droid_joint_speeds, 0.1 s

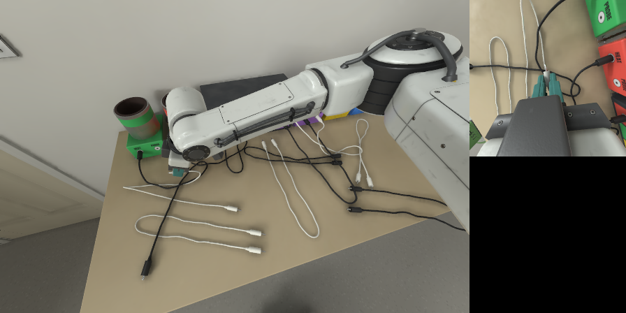R joints 24 90 -105 115 78 -56 14, 789 281 82, 6 34 -94, 98 -18 0, 11. Torso joints 430. Base. Head -14 54. Camera 513 177 491, 56 -15 -81, -25 -97 0

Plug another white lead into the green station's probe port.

[-0.20, -0.04, 0.09, -0.01, -0.46, -0.36, 1.57, 0.99, -0.062, 0.000, 0.000, 0.00, 0.00, 0.00]
